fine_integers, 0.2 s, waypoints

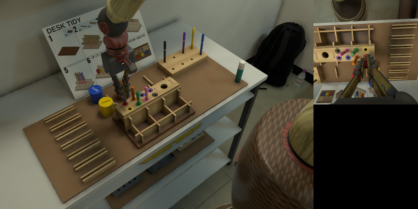R 626 9 933, -1 0 -100, 37 93 0, 7. Base. Camera 182 521 1604, 35 -58 -74, -86 -51 -1
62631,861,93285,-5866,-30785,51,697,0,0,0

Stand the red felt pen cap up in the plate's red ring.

62505,872,91057,-5903,-30945,10,6,34,85,1
